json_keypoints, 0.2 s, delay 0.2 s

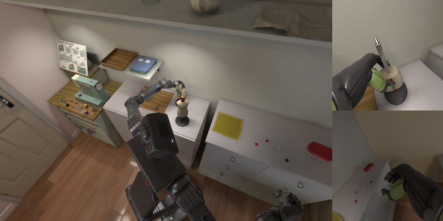R 404 -459 338, 70 42 -58, 51 -86 -1, 27, tips 15 26 124, 21 68 126, 4 68 125, -12 68 121, -28 71 110. L 550 456 173, 30 -32 -90, -88 -46 -12, 45, tips 15 -15 125, 24 -74 125, 6 -75 125, -10 -43 56, -22 -42 51. Base. Camera -50 -282 1147, 30 53 -80, 82 -57 -7
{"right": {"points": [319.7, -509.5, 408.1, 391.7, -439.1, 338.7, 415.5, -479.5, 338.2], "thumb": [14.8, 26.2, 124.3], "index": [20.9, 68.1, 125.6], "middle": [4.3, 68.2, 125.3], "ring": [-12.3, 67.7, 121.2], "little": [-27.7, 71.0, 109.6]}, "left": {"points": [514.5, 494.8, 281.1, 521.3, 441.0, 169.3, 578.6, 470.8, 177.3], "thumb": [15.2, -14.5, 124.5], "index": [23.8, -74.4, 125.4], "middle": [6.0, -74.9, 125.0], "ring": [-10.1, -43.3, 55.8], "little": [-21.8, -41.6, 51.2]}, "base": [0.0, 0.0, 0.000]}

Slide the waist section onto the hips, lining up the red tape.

{"right": {"points": [319.9, -509.4, 408.1, 391.8, -438.9, 338.8, 415.7, -479.4, 338.3], "index": [20.8, 68.7, 125.5], "middle": [4.3, 68.1, 125.3], "ring": [-12.2, 68.0, 121.0], "little": [-27.5, 71.4, 109.6]}, "left": {"points": [512.8, 498.9, 279.8, 519.1, 440.1, 169.6, 580.6, 472.5, 178.1], "thumb": [15.0, -11.2, 124.6], "index": [23.6, -78.0, 125.4], "middle": [6.1, -78.0, 125.1], "ring": [-10.4, -42.7, 55.9], "little": [-21.2, -41.1, 51.6]}}
